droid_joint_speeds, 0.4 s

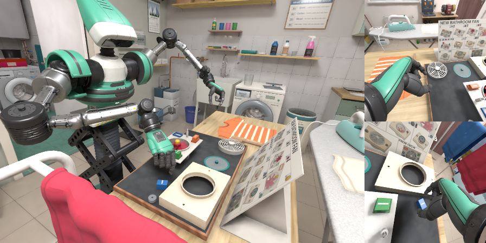R joints 69 53 -71 117 36 -88 86, 518 -183 102, 2 5 -100, 91 -42 0, 31, tips 15 15 124, 15 79 126, 6 44 74, -10 40 66, -21 39 59. L joints -5 132 -14 112 16 14 148, 516 317 216, 10 -57 -81, -98 -18 0, 18, tips 15 -24 125, 15 -70 126, 7 -43 74, -10 -40 66, -21 -39 60. Torso joints 236. Base. Camera 813 -636 498, -43 82 -38, 87 48 5

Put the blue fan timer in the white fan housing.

[0.00, -0.34, -0.05, -0.36, -0.06, -0.68, 0.79, 0.68, 0.000, 0.000, 0.000, 0.000, 0.000, 0.000, 0.000, 0.000, 0.000, 0.000, 0.000, 0.000, 0.000, 0.000, 0.000, 0.00, 0.00, 0.00, 0.00, 0.00, 0.00, 0.00, 0.82, 0.000, 0.000, 0.000, 0.000, 0.000, 0.000, 0.000, 0.000, 0.000, 0.000, 0.000, 0.000, 0.000, 0.000, 0.000, 0.001, 0.000, 0.000, 0.000]
